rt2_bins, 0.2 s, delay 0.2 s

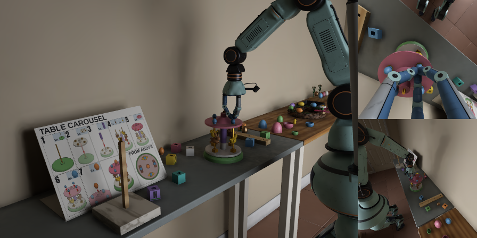R 398 -30 998, 0 0 -100, 16 99 1, 0, tips 0 -6 147, 7 4 147, -6 4 147. Base. Camera -99 1247 1354, 50 -83 -26, -86 -51 -2

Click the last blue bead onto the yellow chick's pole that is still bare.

0 128 128 123 128 128 128 255 128 127 128 128 128 128 128 128 128 128 128 128
